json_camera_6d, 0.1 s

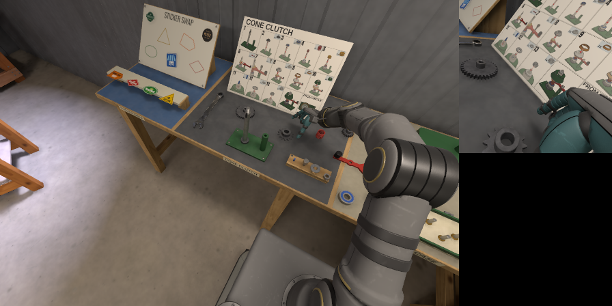R 250 -101 762, -42 50 76, 0 -83 55, 60, tips 13 -11 103, 13 88 104, 5 36 63. Base. Camera 1459, 0 -55 -83
{"arm": {"position": [0.250, -0.101, 0.762], "rotation": [-0.906, -0.230, -0.354, -0.004, -0.834, 0.552], "gripper": 0.060, "thumb": [0.013, -0.011, 0.103], "index": [0.013, 0.088, 0.104], "middle": [0.005, 0.036, 0.063]}, "base": [0.000, 0.000, 0.000]}

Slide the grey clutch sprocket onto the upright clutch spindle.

{"arm": {"position": [0.248, -0.100, 0.766], "rotation": [-0.906, -0.230, -0.355, -0.004, -0.834, 0.552], "gripper": 0.060, "thumb": [0.013, -0.010, 0.103], "index": [0.013, 0.087, 0.105], "middle": [0.005, 0.036, 0.063]}, "base": [0.000, 0.000, 0.000]}
